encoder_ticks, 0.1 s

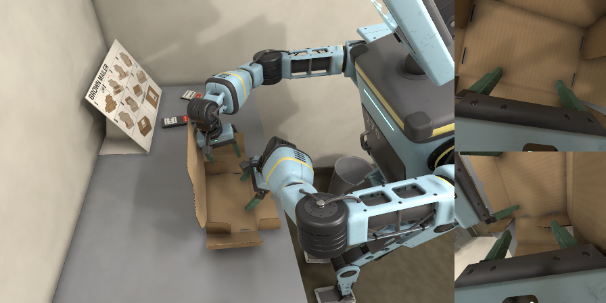R joints 106 15 -83 64 -87 101 -40, 546 -98 95, -29 -1 -96, 96 0 -29, 81. L joints 108 11 -108 103 -128 77 102, 482 -4 18, 43 0 -90, 1 -100 0, 110. Torso joints 417. Base. Camera 591 559 801, -6 -69 -72, -100 8 0
3254,2217,1100,2778,1054,3202,1596,81,3280,2174,822,3218,595,2924,3208,110,417,0,0,2048

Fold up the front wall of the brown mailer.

3246,2204,1095,2746,1059,3207,1576,82,3273,2171,817,3205,599,2918,3203,110,416,0,0,2048
